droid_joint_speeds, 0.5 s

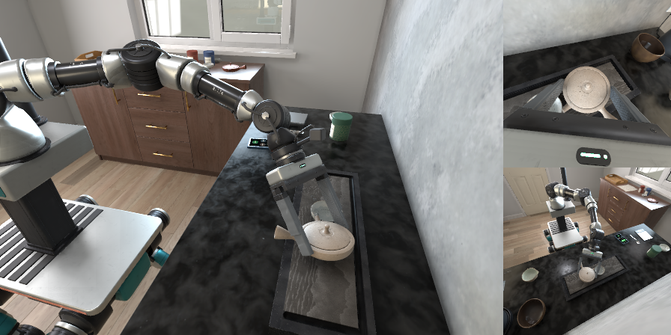R joints -36 84 -68 57 43 37 32, 811 -17 87, 53 -48 -70, -57 -81 12, 112. Torso joints 156. Camera 768 -432 525, -22 80 -56, 97 26 -1

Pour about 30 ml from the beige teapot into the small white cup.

[-0.01, 0.01, -0.02, 0.00, -0.01, 0.00, 0.02, 0.20, 0.000]
